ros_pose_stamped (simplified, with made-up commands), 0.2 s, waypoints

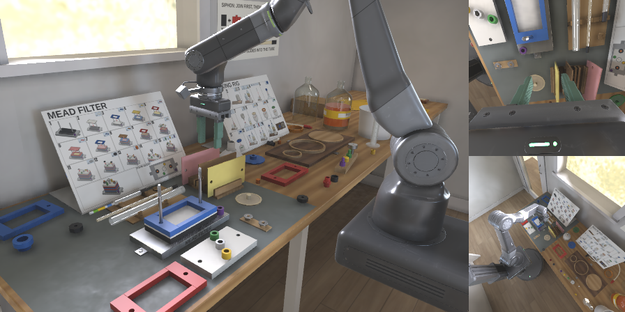R 560 121 201, 1 1 -100, 100 -5 0, 51. Base. Camera -80 817 522, 58 -73 -36, -78 -63 3
pose: {position: {x: 0.5597, y: 0.1206, z: 0.2013}, orientation: {x: -0.726, y: -0.687, z: -0.004, w: 0.001}}
gripper: {position: 0.0514}
base: {forward: 0.0000, left: 0.0000, turn_left: 0.000}

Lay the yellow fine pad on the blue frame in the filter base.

pose: {position: {x: 0.5730, y: 0.0651, z: 0.1805}, orientation: {x: -0.732, y: -0.681, z: -0.004, w: 0.001}}
gripper: {position: 0.0262}
base: {forward: -0.0001, left: 0.0002, turn_left: 0.000}
